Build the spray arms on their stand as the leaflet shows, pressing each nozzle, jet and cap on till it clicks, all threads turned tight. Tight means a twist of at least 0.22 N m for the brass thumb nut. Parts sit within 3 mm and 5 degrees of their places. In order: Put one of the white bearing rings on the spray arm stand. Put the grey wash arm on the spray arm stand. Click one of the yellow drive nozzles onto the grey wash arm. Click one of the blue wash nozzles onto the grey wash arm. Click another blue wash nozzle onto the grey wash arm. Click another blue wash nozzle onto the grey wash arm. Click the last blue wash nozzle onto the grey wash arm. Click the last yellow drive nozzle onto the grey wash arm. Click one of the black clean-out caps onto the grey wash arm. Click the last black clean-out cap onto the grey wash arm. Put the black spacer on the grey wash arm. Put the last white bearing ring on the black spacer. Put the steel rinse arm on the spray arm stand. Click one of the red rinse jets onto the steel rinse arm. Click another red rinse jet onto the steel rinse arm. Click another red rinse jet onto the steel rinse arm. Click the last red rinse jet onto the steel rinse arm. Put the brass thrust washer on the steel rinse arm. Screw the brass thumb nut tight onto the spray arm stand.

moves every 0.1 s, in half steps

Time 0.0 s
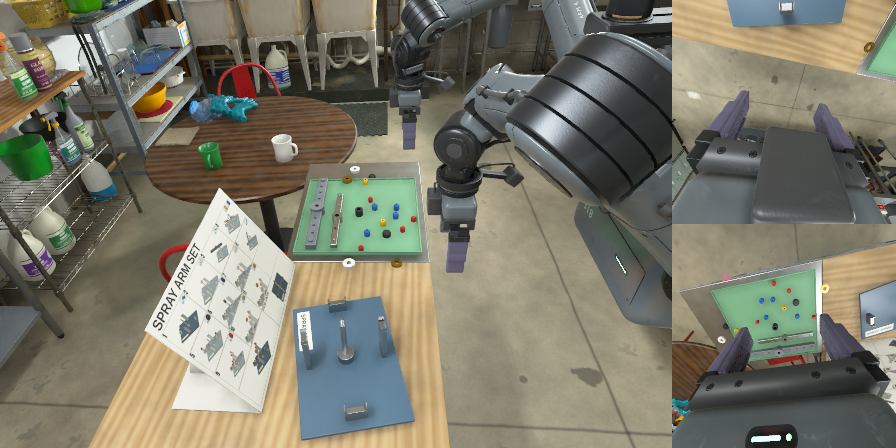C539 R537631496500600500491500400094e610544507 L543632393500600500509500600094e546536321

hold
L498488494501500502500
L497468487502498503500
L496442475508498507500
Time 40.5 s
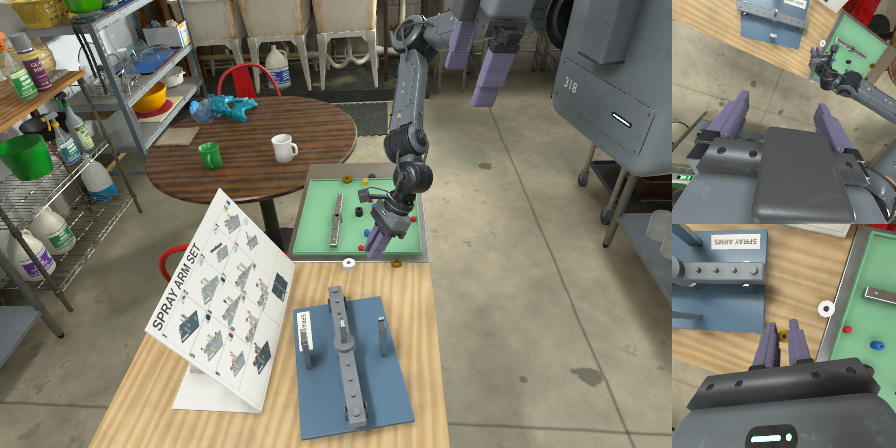C539 R508680442453587483466500594017e544583525 L543558396483598511487487598094e579483315

R481474398500486500500
R481474398500486500500e451512424
R481474398500486500500e452508418
R481474398500486500500
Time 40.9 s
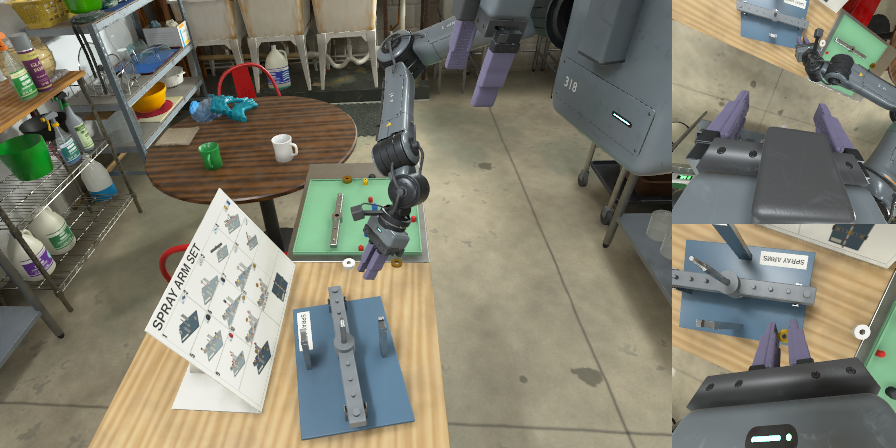C539 R504674419455586478456500590017e533586509 L543558396483598511487487598094e579483315

R483474399500486500500
R483474399500488500500
R481474398500488500500
R480474396500486500500
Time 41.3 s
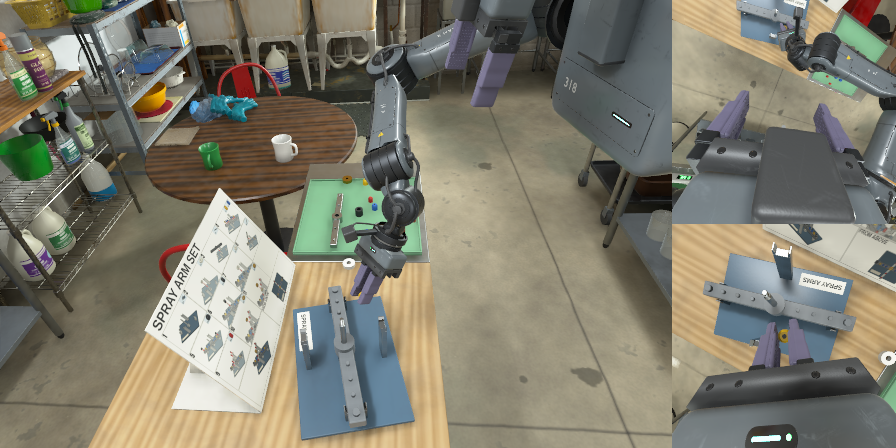C539 R500668397457586473447500585017e526588490 L543558396483598511487487598094e579483315

R481474398500486500500
R483474399500486500500
R485480403500482500500
R484490408500480500500
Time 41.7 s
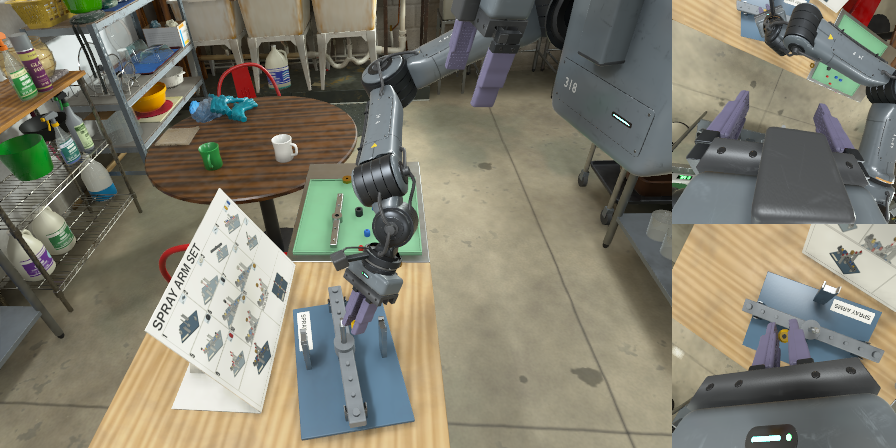C539 R497664377460587470439500579017e523586471 L543558396483598511487487598094e579483315

R485518415498486501500
R485548423
R492576448
R496590475500500500500
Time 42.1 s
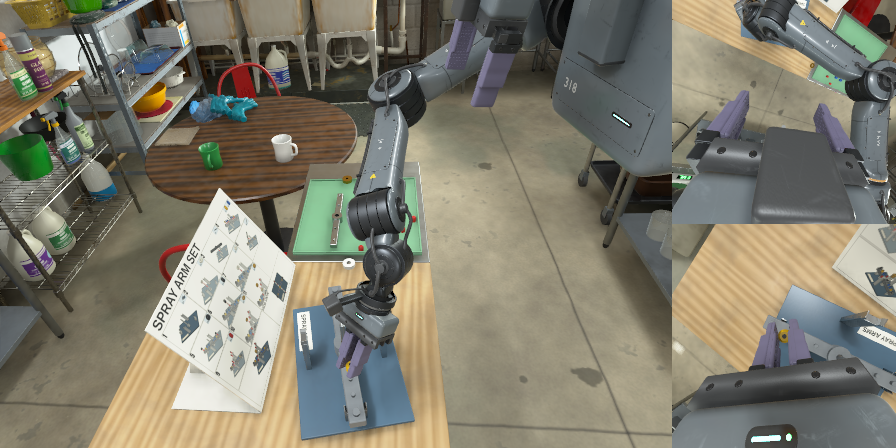C539 R493672358463587466433500574017e526589454 L543558396483598511487487598094e579483315

R499582496
R500560500
R501532502
R500512503
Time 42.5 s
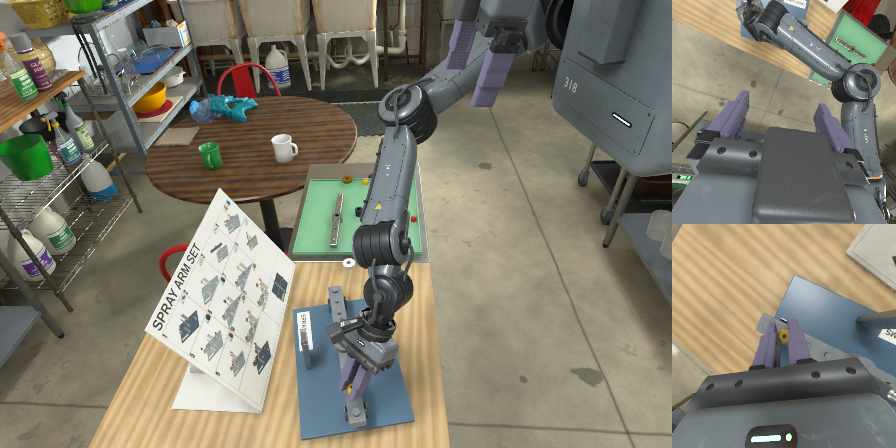C539 R493686357463587466432500574017e530594450 L543558396483598511487487598094e579483315

hold
hold
R501502502
R500506503
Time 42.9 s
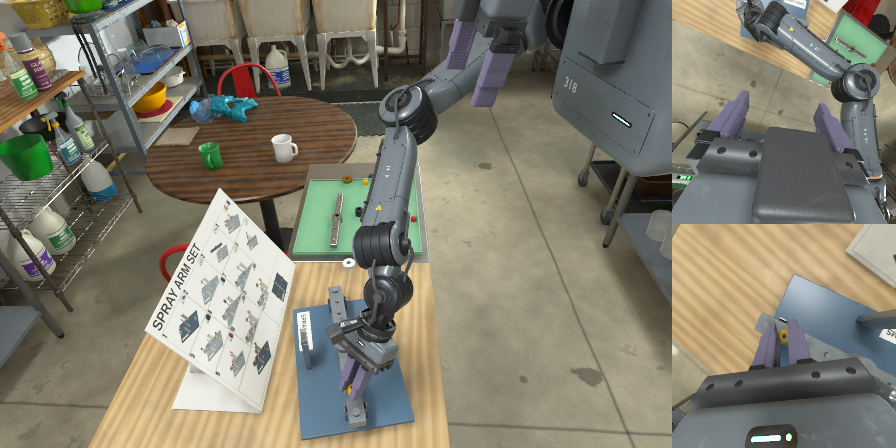C539 R493686358463587466433500574017e530594450 L543558396483598511487487598094e579483315

R500510503
R500512503
R501512502
R501512502
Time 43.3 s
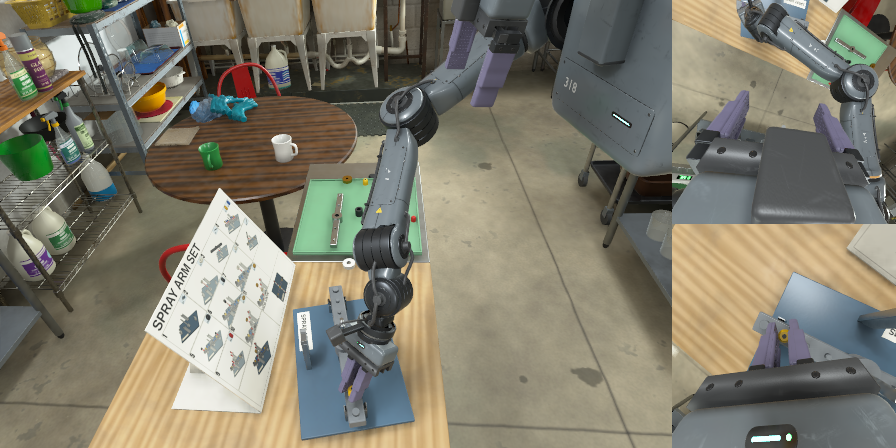C539 R493688358463586466433500574017e531595450 L543558396483598511487487598094e579483315

R501512502
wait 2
R502518506
R503524508
R505530509
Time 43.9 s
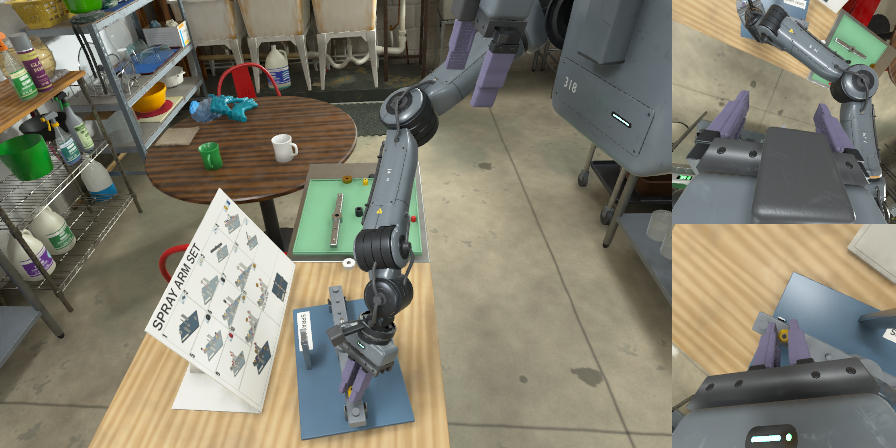C539 R493688358463586465433501574017e531595450 L543558396483598511487487598094e579483315

R506534511
R507534512
R506526511
R503514508
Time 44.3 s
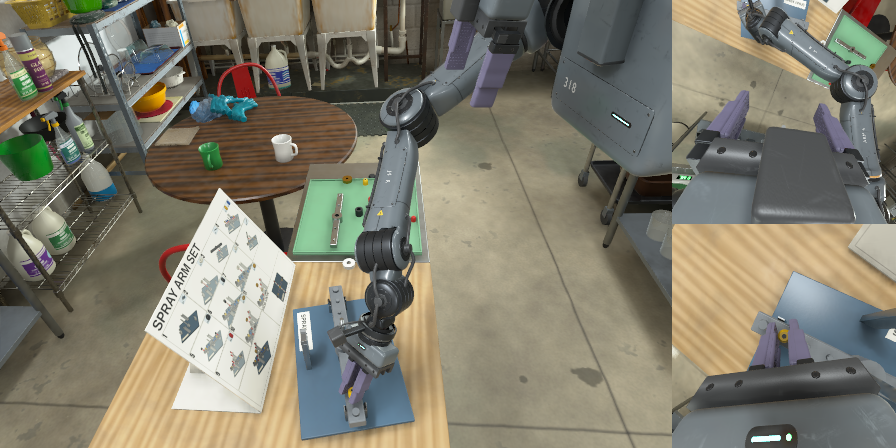C539 R493689358462586465433501574017e531596451 L543558396483598511487487598094e579483315

R502502503
R501500502
hold
hold
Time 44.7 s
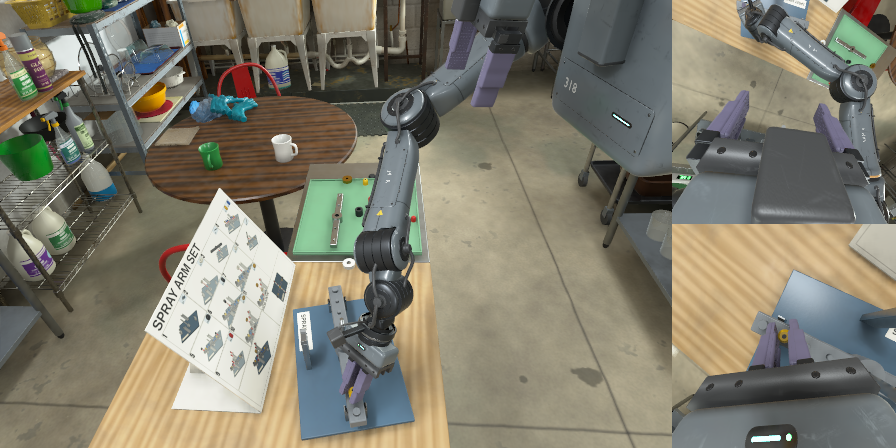C539 R493689358463586466433500574017e531596450 L543558396483598511487487598094e579483315

hold
R500498503500500500510
R500498503500500500507
hold
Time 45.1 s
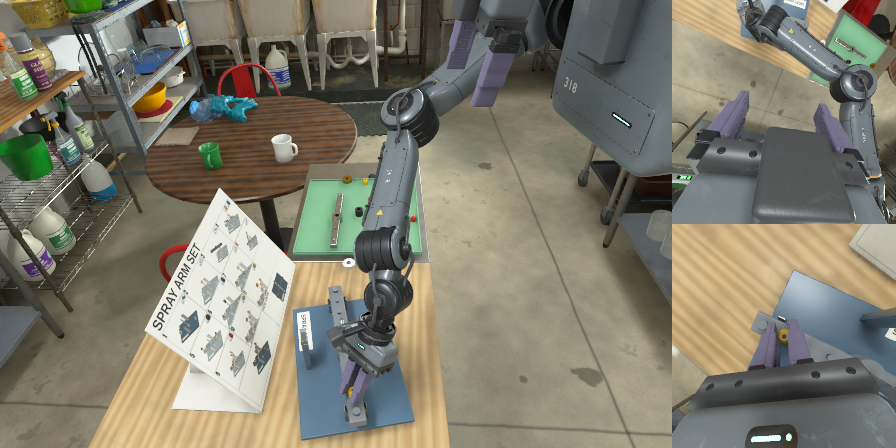C539 R493689358463586465433501574017e531596450 L543558396483598511487487598094e579483315

hold
hold
hold
hold
hold
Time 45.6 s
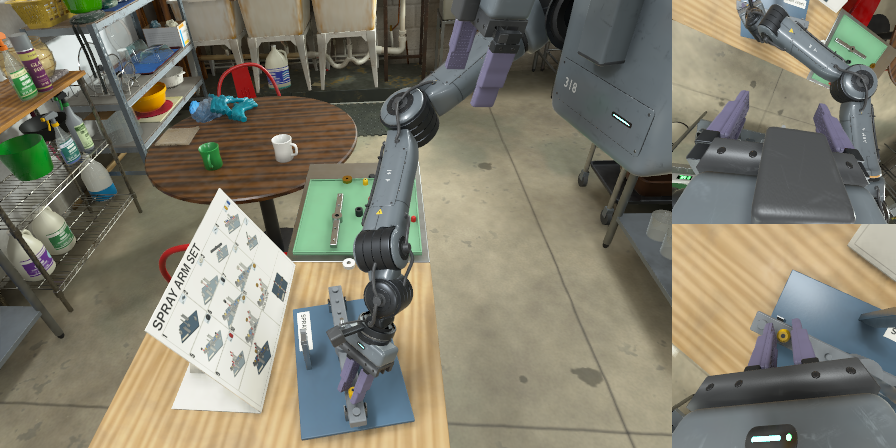C539 R493689358463586466433501574024e531596450 L543558396483598511487487598094e579483315

R500478500
R500450500
R498424501
R501408504
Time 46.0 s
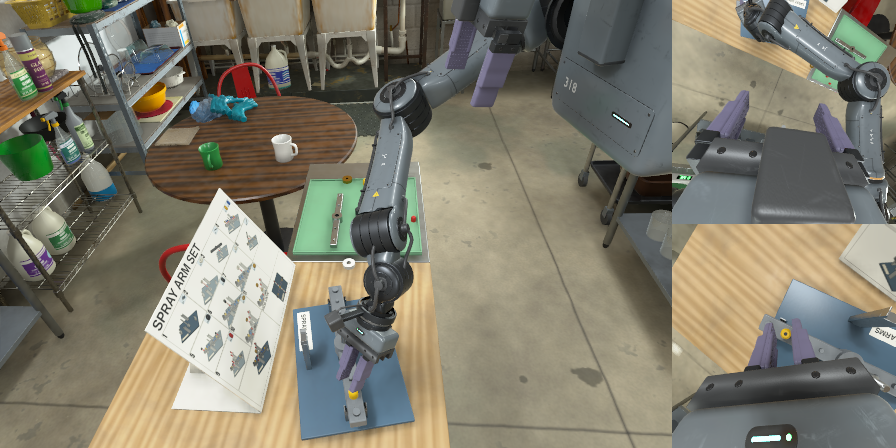C539 R493679358463586466433501574024e528592453 L543558396483598511487487598094e579483315

R503404523
R504414545502500499509
R506444569502506499500
R506476586500514500500e491488576
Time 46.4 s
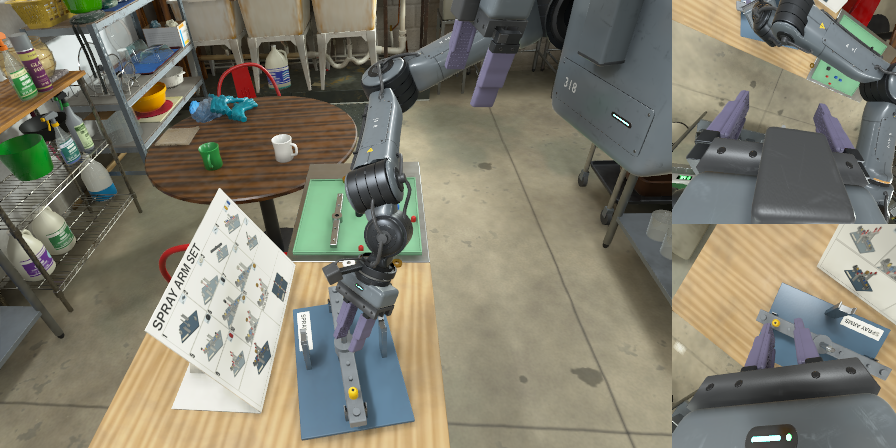C539 R494661368462586467434500575029e523585465 L543558396483598511487487598094e579483315

R509504597500520500500
R509518599500522500500
R511526603502520499500
R511526605502518499500
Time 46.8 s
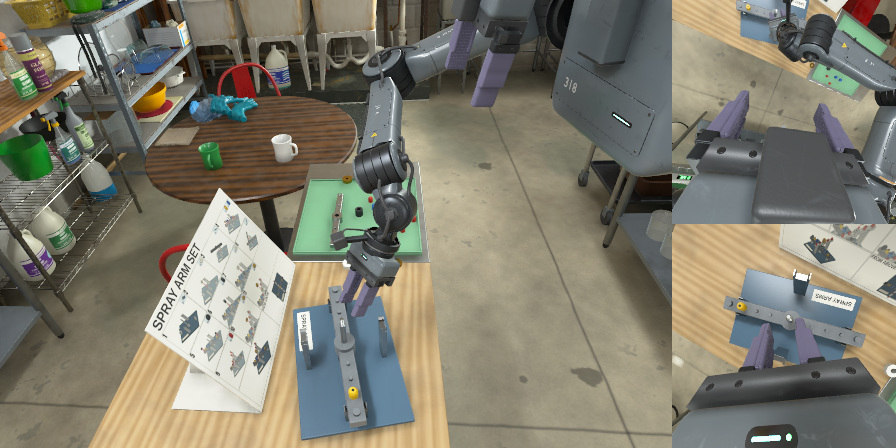C539 R496665392457587474448500585033e524586483 L543558396483598511487487598094e579483315

R511524605500518500500
R511524605500518500500
R511526605500516500500
R510526604500516500500
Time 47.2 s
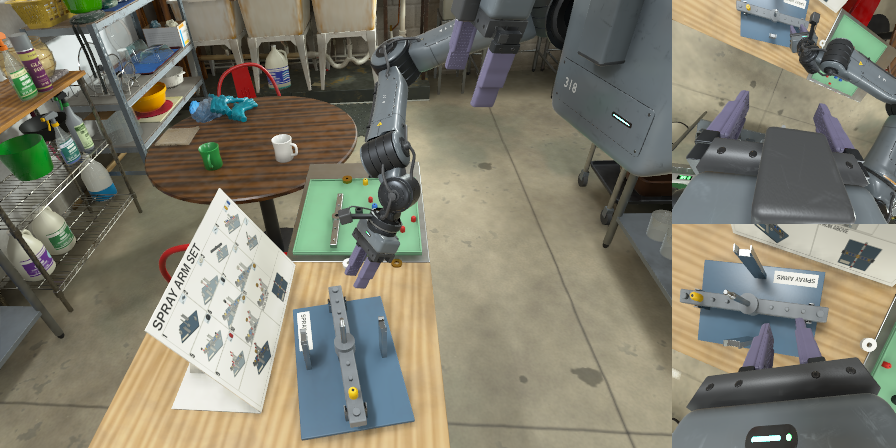C539 R498669413454586479458500591033e530587502 L543558396483598511487487598094e579483315

R511526605500518500500
R511526605500518500500
R511524605500516500500
R511524605500516500500e544476570
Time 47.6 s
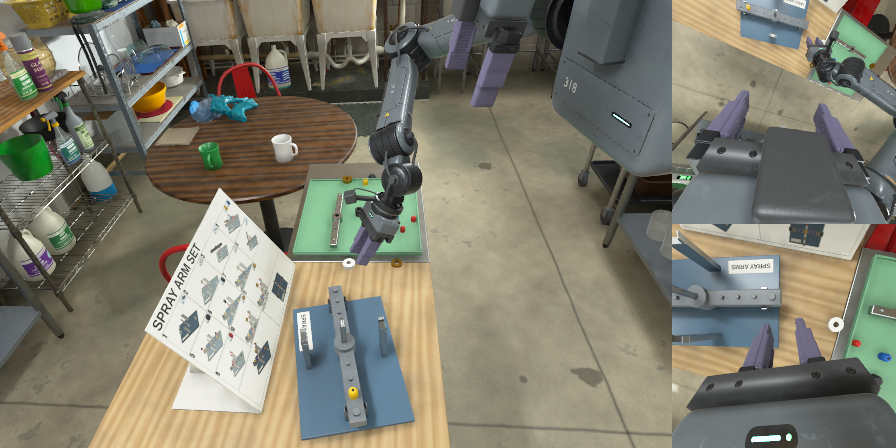C539 R501675436452586485470500595033e540584520 L543558396483598511487487598094e579483315

R511524605500516500500
R508524605500518500500
R512526607500518500500
R511524605500516500500
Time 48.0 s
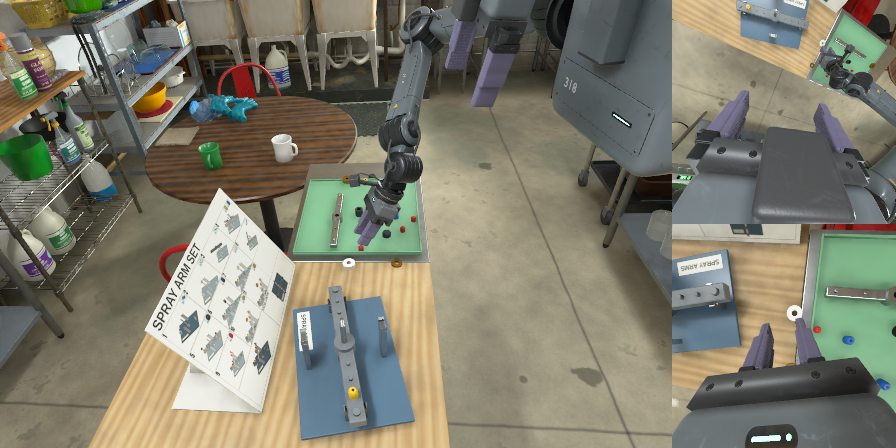C539 R504681462451587492485501599033e551580533 L543558396483598511487487598094e579483315

R511524605500516500500
R513524604500518500500
R512524597500518500500
R509524584500516500500
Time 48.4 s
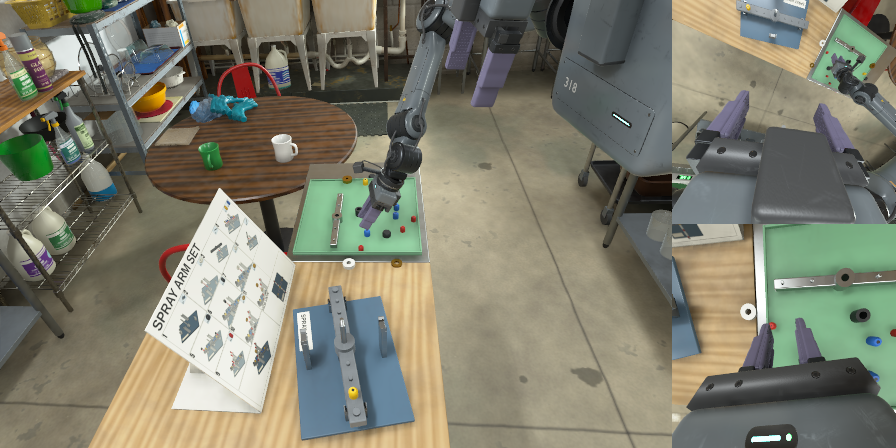C539 R506685482450587497496501600033e562576542 L543558396483598511487487598094e579483315

R505534559
R503538530
R502526509
R500508503
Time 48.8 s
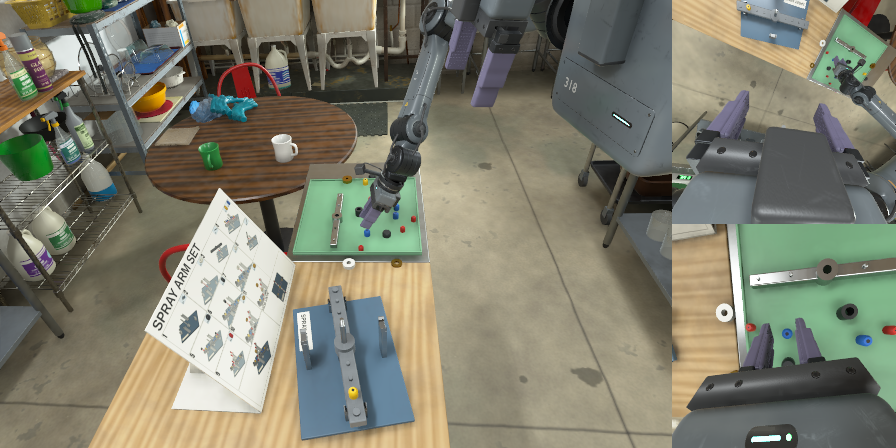C539 R507692490450587499500501600033e564577543 L543558396483598511487487598094e579483315

hold
R500500500
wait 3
R499500498
hold
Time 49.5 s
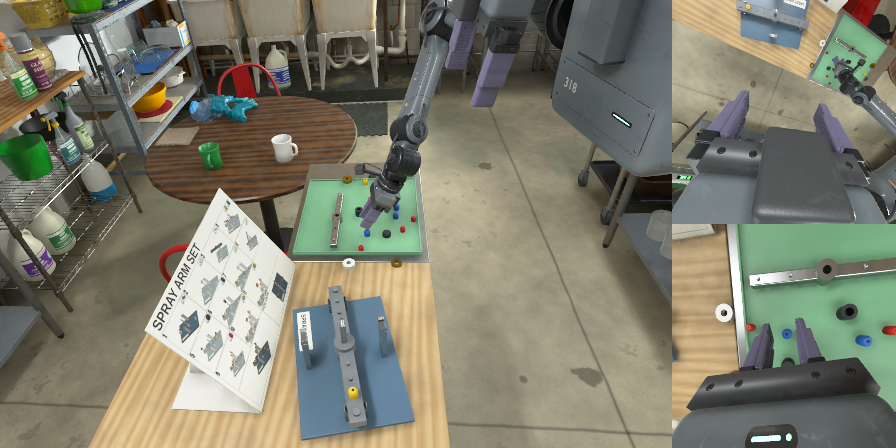C539 R506692490450587499500501600033e564577543 L543558396483598511487487598094e579483315

hold
hold
R500518500e488508491
R501538502e482518484
R500542500
